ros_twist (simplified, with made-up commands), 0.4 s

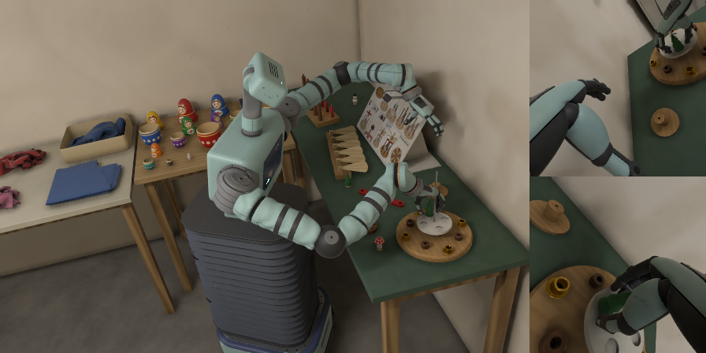R 617 31 883, 7 1 -100, 87 50 6, 35, tips 12 16 104, 18 63 106, 3 63 105. L 570 279 1023, 0 0 -100, -85 52 0, 81, tips 13 26 94, 18 -104 94, 3 -104 96. Base. Camera 674 -1178 1897, -37 74 -57, 93 34 -16

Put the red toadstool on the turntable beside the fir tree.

right_twist: {linear: {x: 0.000, y: 0.000, z: 0.057}, angular: {x: 0.00, y: 0.00, z: 0.00}}
right_gripper: {position: 0.035}
right_thumb: {thumb_x: 0.000, thumb_y: 0.000, thumb_z: 0.000}
right_index: {index_x: 0.000, index_y: 0.000, index_z: 0.000}
right_middle: {middle_x: 0.000, middle_y: 0.000, middle_z: 0.000}
left_twist: {linear: {x: 0.000, y: 0.000, z: 0.000}, angular: {x: 0.00, y: 0.00, z: 0.00}}
left_gripper: {position: 0.081}
left_thumb: {thumb_x: 0.000, thumb_y: 0.000, thumb_z: 0.000}
left_index: {index_x: 0.000, index_y: 0.000, index_z: 0.000}
left_middle: {middle_x: 0.000, middle_y: 0.000, middle_z: 0.000}
cmd_vel: {linear: {x: 0.000, y: 0.000}, angular: {z: 0.000}}
